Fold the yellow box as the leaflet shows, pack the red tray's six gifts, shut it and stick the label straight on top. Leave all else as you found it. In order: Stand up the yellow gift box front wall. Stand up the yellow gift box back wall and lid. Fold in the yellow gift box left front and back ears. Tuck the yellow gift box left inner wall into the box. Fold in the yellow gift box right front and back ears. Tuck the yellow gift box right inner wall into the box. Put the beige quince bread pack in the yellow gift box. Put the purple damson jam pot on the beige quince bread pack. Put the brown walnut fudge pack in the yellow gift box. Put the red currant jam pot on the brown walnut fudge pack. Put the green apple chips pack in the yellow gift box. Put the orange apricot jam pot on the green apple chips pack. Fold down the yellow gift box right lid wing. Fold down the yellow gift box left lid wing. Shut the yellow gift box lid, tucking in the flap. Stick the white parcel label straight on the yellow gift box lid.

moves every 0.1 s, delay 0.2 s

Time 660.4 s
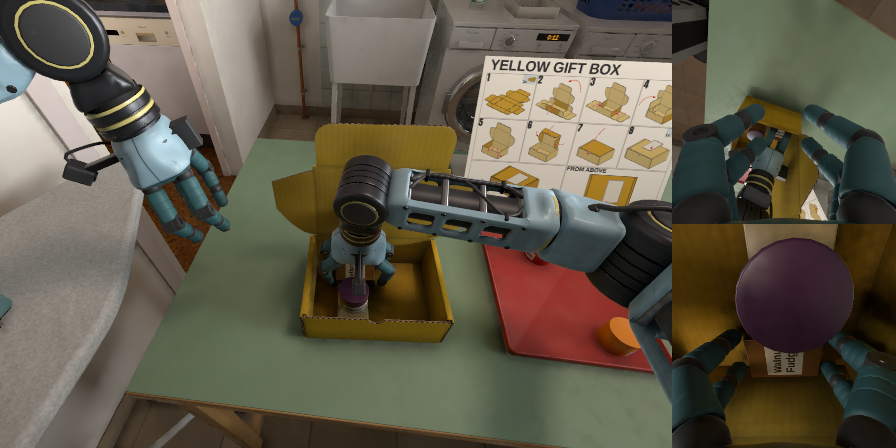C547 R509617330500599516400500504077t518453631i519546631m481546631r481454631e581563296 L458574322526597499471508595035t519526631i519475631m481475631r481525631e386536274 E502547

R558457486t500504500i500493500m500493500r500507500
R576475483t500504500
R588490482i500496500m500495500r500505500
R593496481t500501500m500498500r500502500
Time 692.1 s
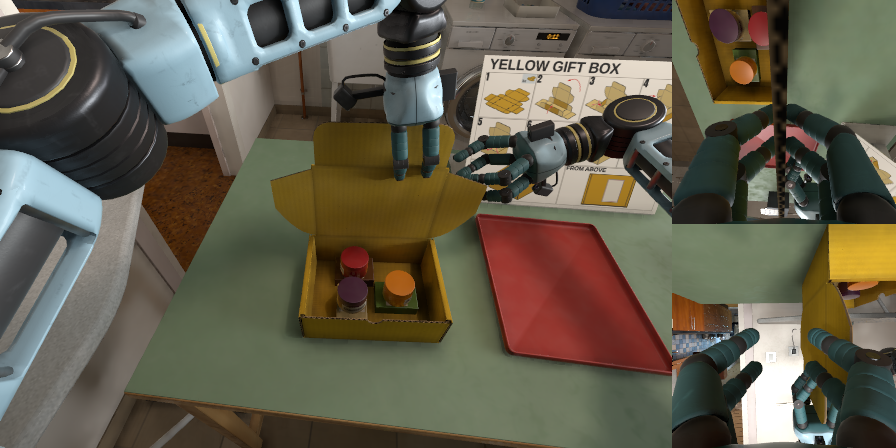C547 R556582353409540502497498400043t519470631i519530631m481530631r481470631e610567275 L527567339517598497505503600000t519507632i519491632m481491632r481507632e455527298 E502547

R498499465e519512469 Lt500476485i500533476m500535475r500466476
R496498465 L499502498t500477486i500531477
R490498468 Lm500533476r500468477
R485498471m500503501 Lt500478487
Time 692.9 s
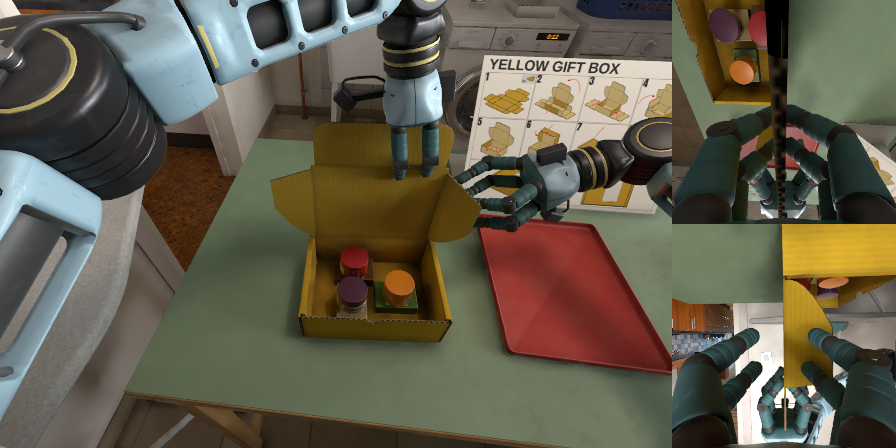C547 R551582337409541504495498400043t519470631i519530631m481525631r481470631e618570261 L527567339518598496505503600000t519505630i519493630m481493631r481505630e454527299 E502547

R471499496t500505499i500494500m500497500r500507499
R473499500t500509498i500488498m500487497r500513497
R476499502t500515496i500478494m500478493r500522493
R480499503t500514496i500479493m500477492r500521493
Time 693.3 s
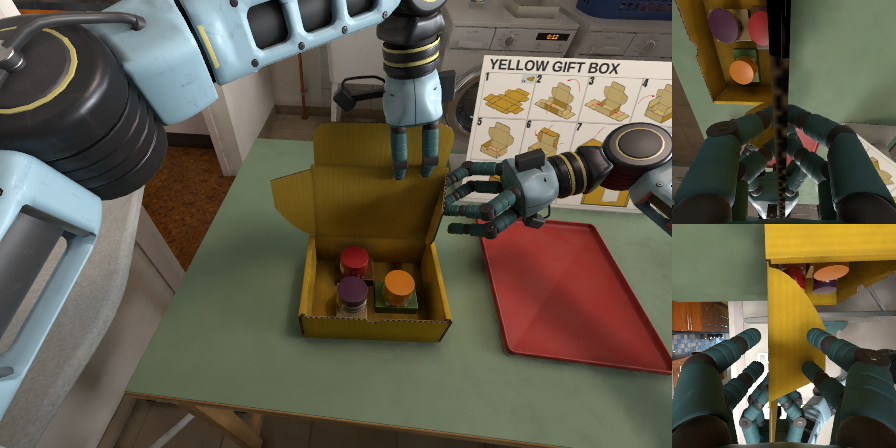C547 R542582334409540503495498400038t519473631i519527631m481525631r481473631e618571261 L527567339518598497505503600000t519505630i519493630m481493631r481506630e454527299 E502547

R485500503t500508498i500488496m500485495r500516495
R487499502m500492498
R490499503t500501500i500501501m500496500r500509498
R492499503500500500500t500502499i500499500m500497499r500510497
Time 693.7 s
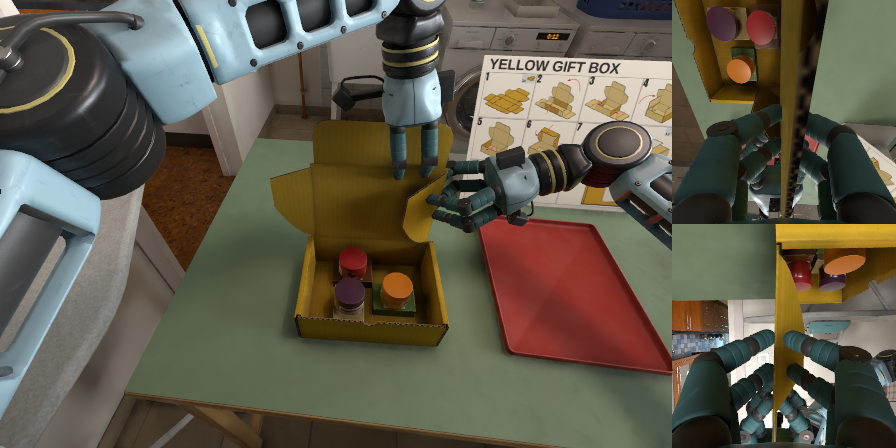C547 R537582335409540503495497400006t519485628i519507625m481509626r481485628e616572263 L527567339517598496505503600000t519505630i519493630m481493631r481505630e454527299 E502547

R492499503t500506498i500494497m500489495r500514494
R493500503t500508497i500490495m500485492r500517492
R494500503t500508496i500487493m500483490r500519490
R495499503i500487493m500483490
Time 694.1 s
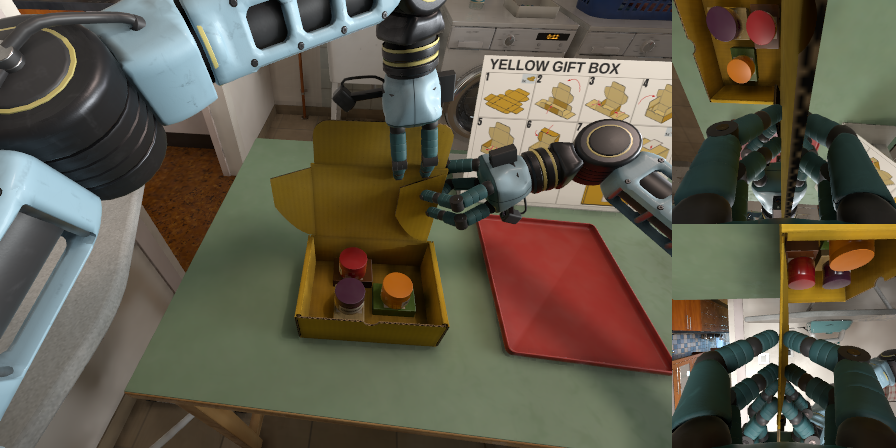C547 R535582337408540503495497400001t519489626i519506625m481507626r481489626e615573265 L527568339517598496505503600000t519506630i519493630m481493631r481505630e454527299 E502547

R496499501
hold
R497499499
hold
R497499500
hold
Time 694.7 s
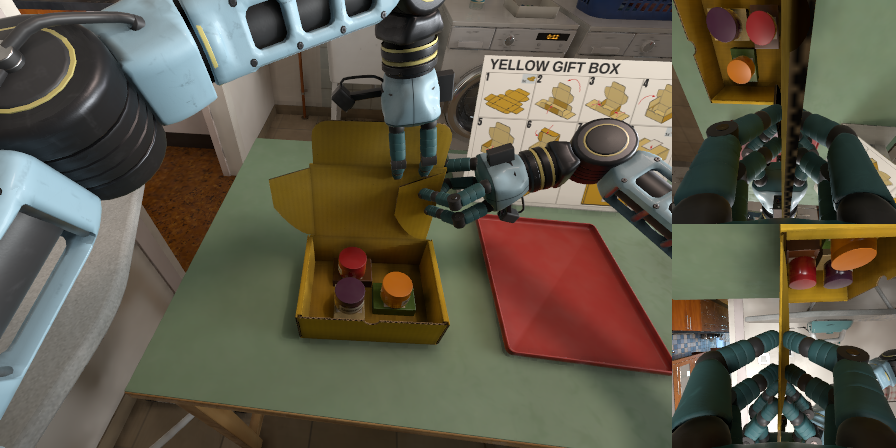C547 R535582337408540503495497400000t519490626i519505624m481506625r481490626e614573266 L526567340517598497505503600000t519505630i519493630m481493631r481505630e454527299 E502547

hold
Rt500505498i500491495m500487493r500514493 L501500498
R498499501t500502500i500497499m500495498r500505498 L501499498t500484491i500525484m500527484r500475485
R501499499t500499500i500501500m500501500r500499500 Lt500494498i500509496m500510496r500491496
R504499497t500497500i500503500m500503500r500497500 L501498498t500501500i500499500m500499500r500501500
R512499495t500497500e506495492 L501497498t500503500i500497500m500497500r500503500
R521500493e508493490 L498496498t500500499i500500499m500500499r500500499
R533500493 L483492499t500501499i500499499m500499499r500501499
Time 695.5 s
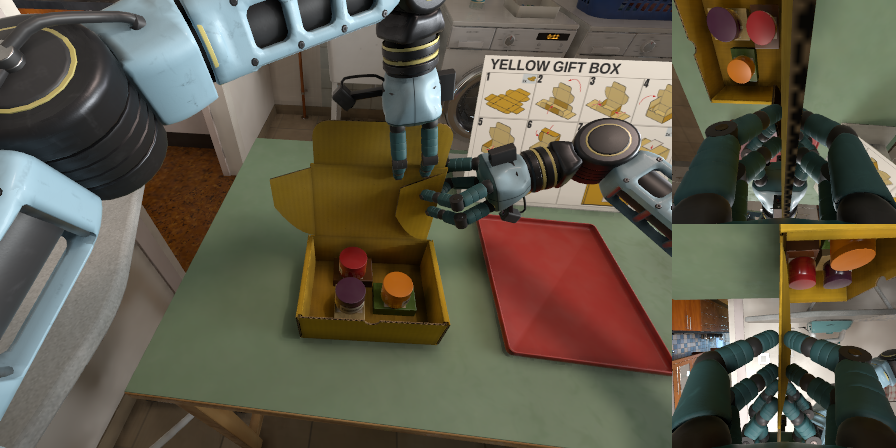C547 R536581337408540503495497400004t519488626i519508625m481510626r481487627e615573266 L527567339517598496505503600000t519507631i519491631m481491631r481507631e455527298 E502547

R540498494500500498500 L465488500500500498500t500509500i500492500m500492500r500508500
R542486497500499489500t500501499 L443488501500500493500t500523500i500477500m500477499r500522500e434496503
R538473500499499478500t500498502i500505503m500505502r500499502 L426491502499500488500t500520501i500480501m500480500e414502500
R527465503499499469500t500494503i500509504m500509503r500495503 L415494502499499484500i500487500m500487500e403509492
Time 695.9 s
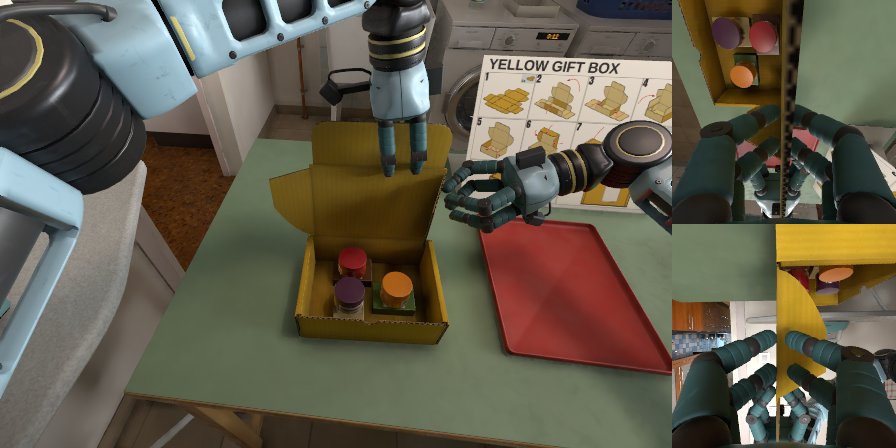C547 R546582335409541504495497400006t519486626i519509625m481510626r481486627e617571261 L521565340518598497505502600011t519513630i519487630m481486631r481512631e450526299 E502547

R515463504498499465500t500493504i500511505m500510504r500493504 L411496503499499482500e405519485
R501466504498499463500t500494503i500509504m500508504r500494503 L417501509498500479500t500501500i500499500m500499500e416528480
R491467505498500463500t500496502i500507503r500495502 L427506517498500475500e431535480
R484469505499500463500m500503501 L442514527498500471500e448541483
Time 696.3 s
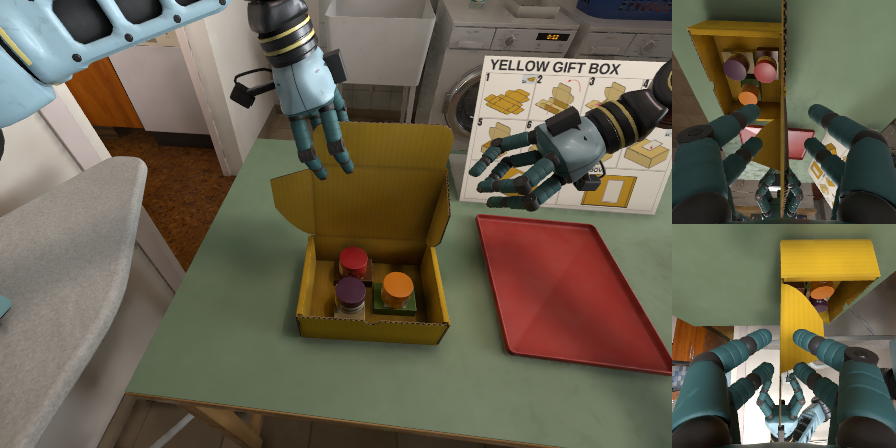C547 R555572336426567501496497400020t519481630i519517629m481518629r481481630e618563265 L496563341535594497504502600044t519530631i519470631m481470631r481529631e422528298 E502547

R481471505499500464500m500502500 L454520533498499467500e462544487
R485479503500500473500t500499500 L465526534498499465500
R492487501500500484500m500501500 L474531530499499465500
R497494500 L489540518499498465500e488562493
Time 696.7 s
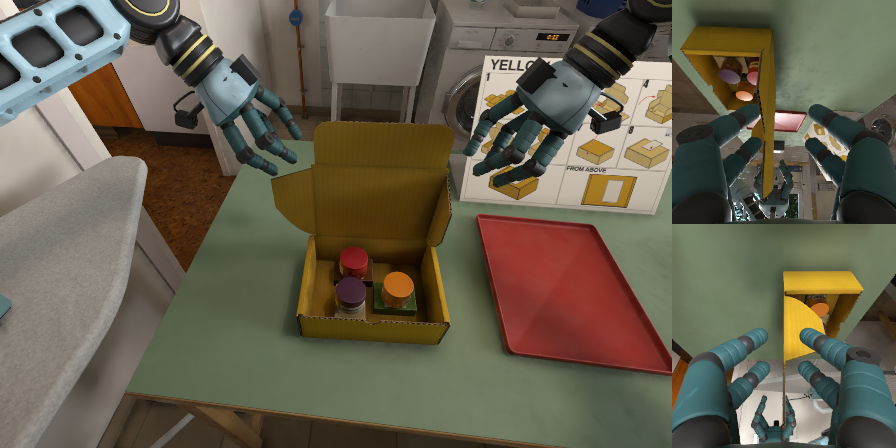C547 R552564338457590499496497400028t519478631i519522631m481522631r481478631e609553278 L479567350563577494506503600044t519530631i519470631m481470631r481530631e402540292 E502547

L502546506499498466500e491566490
L506537499499498475500e495555490
L504522497
hold
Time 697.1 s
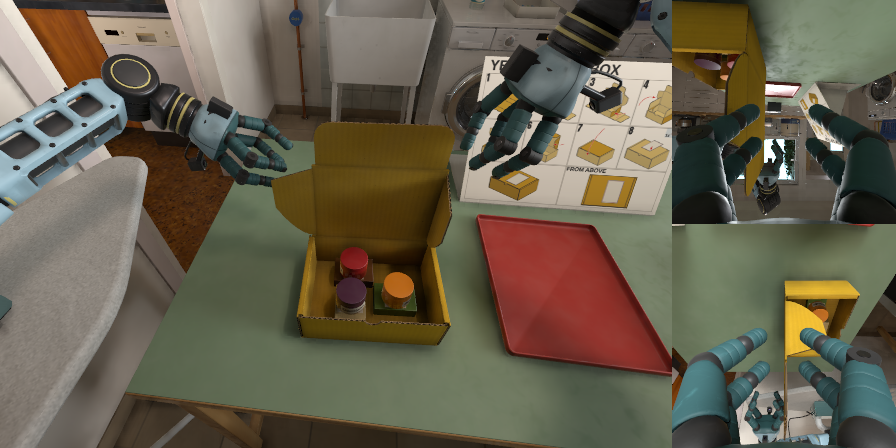C547 R551562338465594499495497400029t519477631i519522631m481523631r481477631e605549282 L476579356587548494506503600044t519530631i519470631m481470631r481530631e397557290 E502547

hold
hold
hold
R500500499
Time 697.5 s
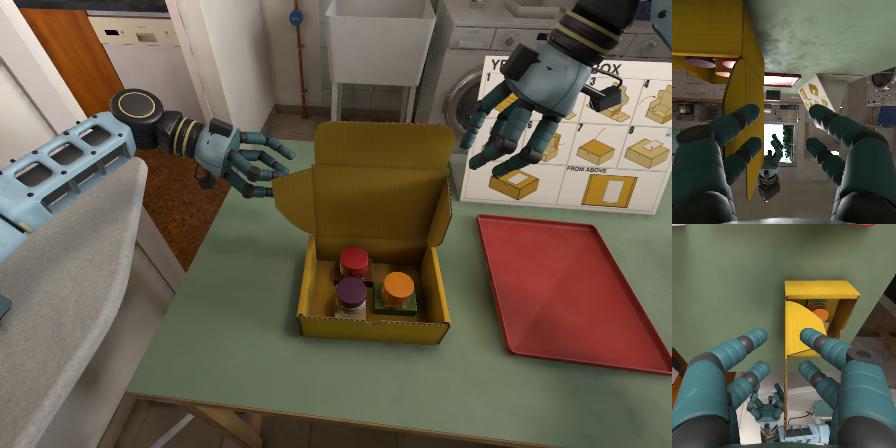C547 R551562338465594499495497400029t519477631i519522631m481523631r481477631e604549282 L477582355591541495505502600044t519530631i519470631m481470631r481530631e396565288 E502547

hold
R501500499
hold
R501500499
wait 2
R479501500499500496500t500502499i500496499m500497499r500504499e488489509
R458502502498500493500t500506499i500491498m500492498r500509498e473483520
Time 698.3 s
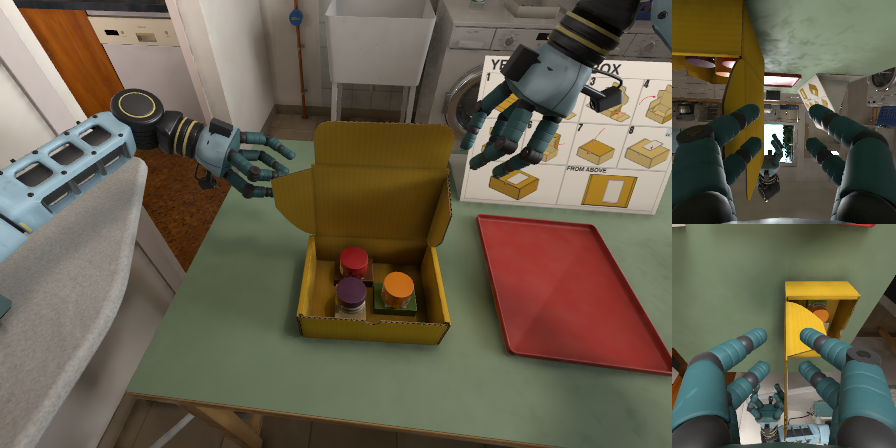C547 R551562338465594499495497400029t519477631i519522631m481523631r481477631e605549282 L477582355591541494505503600044t519530631i519470631m481470631r481530631e396565288 E502547

R440503503497500490500t500502500i500496499m500497500r500503499e460479526
R433503504497501489500t500505499i500492498m500492498r500508498e452476527
R432503503498501491500t499500500i500499500m500500501r500501500e450479524
R432503502500501493500t500505499i500493498m500493498r500507498e447482522
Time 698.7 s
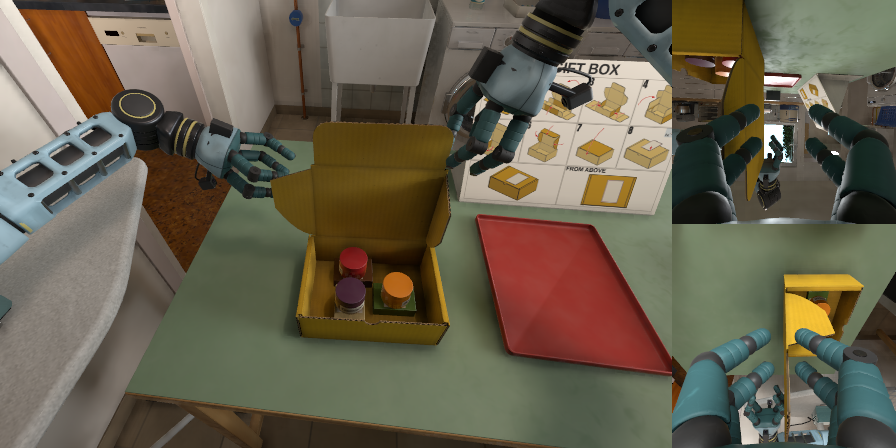C547 R541563339471596497495495400020t519481630i519517630m481518630r481483630e598545287 L477583355591541494505503600044t519530631i519470631m481470631r481530631e396565288 E502547

R433504502500500495500t500499501i500504502m500503502r500496502e445488519
R435504502501500497500t500498501i500503501m500503501r500496501e445490516
R449506501501500498500t500501500i500498500m500498500r500501500
R465507500t500506498i500490497m500490497r500510497
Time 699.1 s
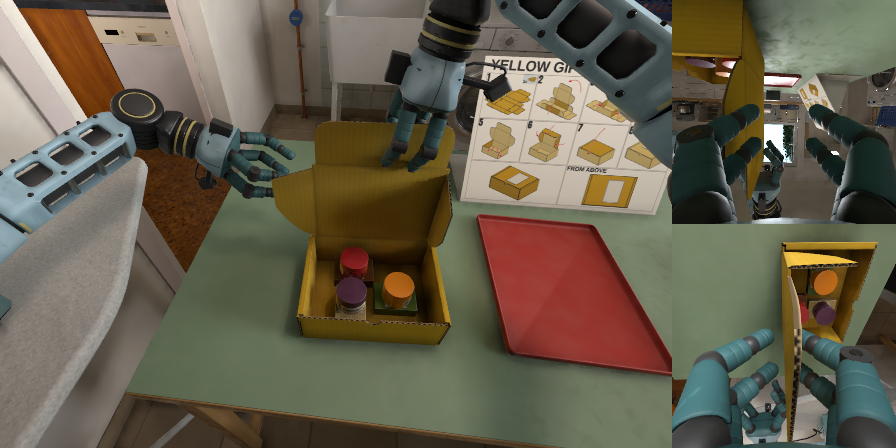C547 R520564341480598495494494400013t519484630i519513629m481514629r481486629e582539294 L477582355591541494505503600044t519530631i519470631m481470631r481530631e396565288 E502547

R482507499t500503501i500497501m500497501r500502501
R493506499t500502501i500498501m500498501r500501501
R499504499t500502501i500505502m500499502r500500502
Rt500504500m500497501r500502501
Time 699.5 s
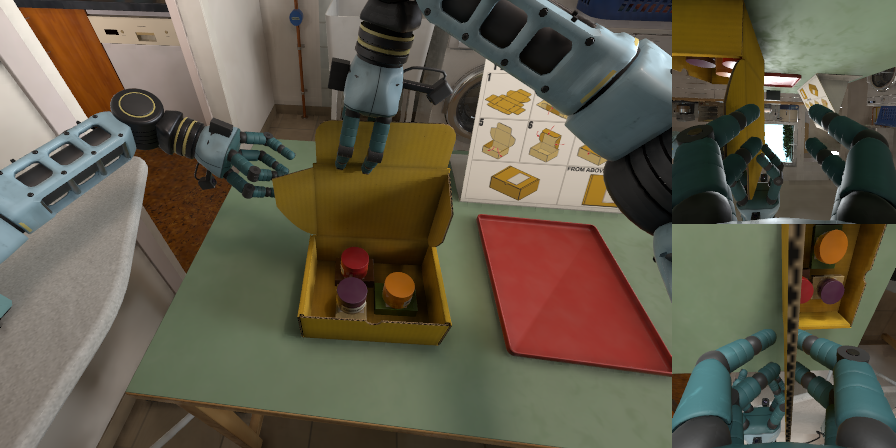C547 R506566341483598495494494400008t519486630i519510629m481511629r481489629e571537297 L477582355591541494505503600044t519530631i519470631m481470631r481530631e397565288 E502547

Rt500505500m500496500r500503500
Rt500504500m500501500r500504500
Rt500504500m500501500r500504500
Rt500504500r500504500 L501499497
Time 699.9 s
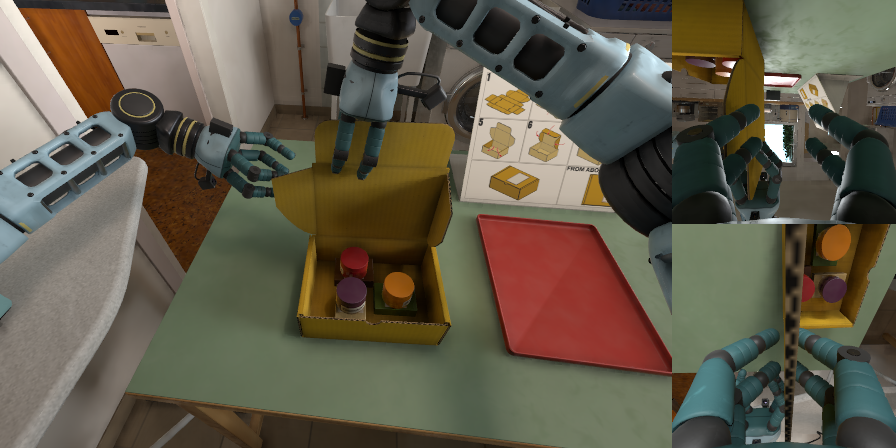C547 R505567341482598496494494400009t519489631i519514631m481510631r481489631e571538297 L477582355591541494505503600044t519530631i519470631m481470631r481530631e397565288 E502547

R501501498t500504500r500504500 L501500489498501500500
R501502498t500506497i500488496m500488495r500509496 L501500480497501500500e493508492
Rt500513492i500476488m500475487r500521487 L501499472497502500500e489511486
R501502499t500519487i500467479m500465477r500530478 L503499469e488513484
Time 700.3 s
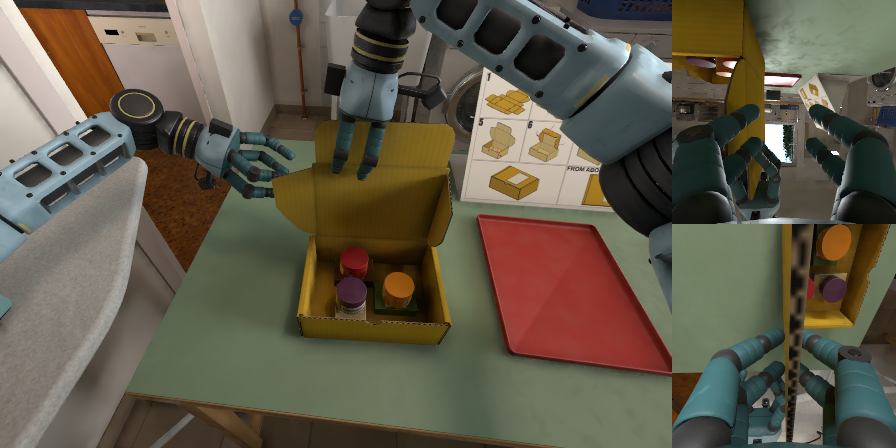C547 R505567341482598496494494400005t519494631i519515631m481511631r481494631e571538297 L477582355591541494505503600044t519530631i519470631m481470631r481530631e396565287 E502547

R501501499i500470481m500466477 L507498469
Ri500471482 L512498470
L518498473m500497500
Rt500517489 L523498477m500494501
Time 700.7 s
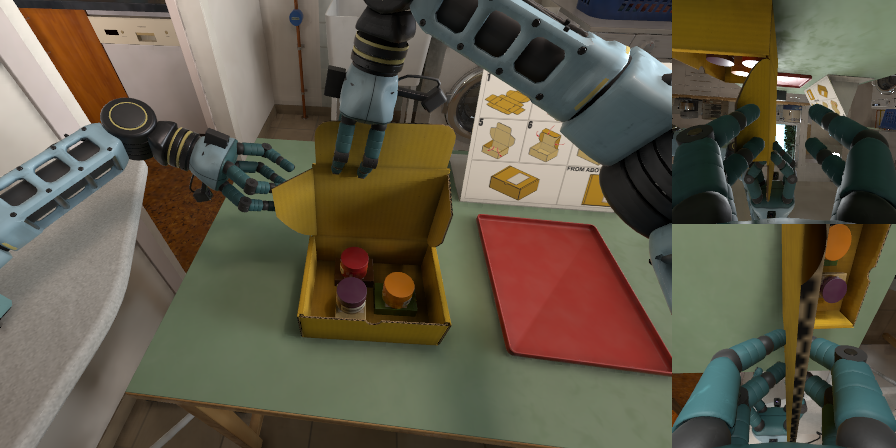C547 R505568341482598496494494400000t519497629i519509629m481509630r481497629e572538297 L478582346591540492506506600044t519530631i519470631m481473631r481530631e392569283 E502547

L527498482
L529498488500500500500t500499500i500501500m500496501
L529499493t500496499i500506499m500503500r500494499
L528499497t500491498i500513497m500512498r500488498
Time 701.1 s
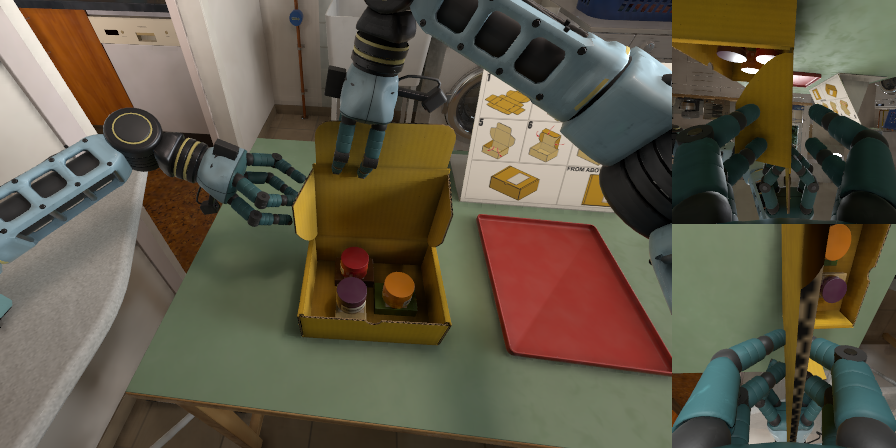C547 R505568341482598495494494400000t519497629i519509629m481509630r481496629e572538297 L484582339591540492506506600044t519530631i519470631m481475630r481530631e390569280 E502547

L524500499t500485496i500523493m500522493r500477494
L520500501t500484496i500523493m500524492r500477493
L515500502t500489497m500519493
L513499501i500507497m500511496
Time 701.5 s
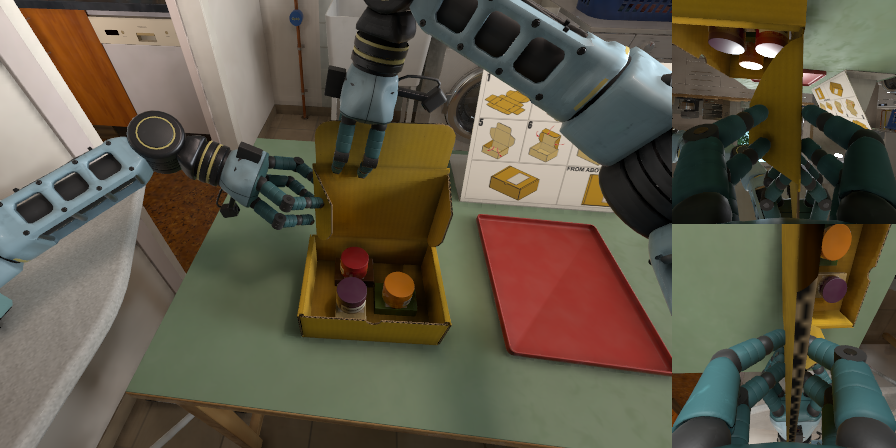C547 R505568341482598495494494400000t519496629i519509629m481509630r481496629e572538297 L492582337591540492506506600024t519522629i519482628m481481629r481522629e393570283 E502547

L510499501t500499500i500499501m500504499r500491497e506496507
L508499501r500492497e506497507
L508499502t500499500i500501500m500503499r500491497
L508499503t500496498i500506497m500510495r500487495
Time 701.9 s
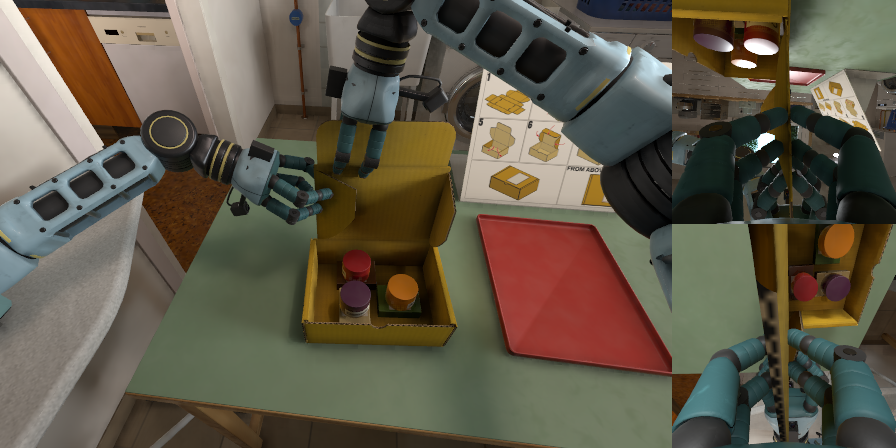C547 R506568341482598495494494400000t519496629i519508629m481509630r481497629e572538297 L495582338591540492506506600001t519512627i519495624m481493626r481513627e395571285 E502547

L506500503t500492496i500512493m500516491r500482491
L505500503t500495498i500509495m500513493r500486493
L504500501t500494497i500513493m500517490r500482490
L503499499r500483491
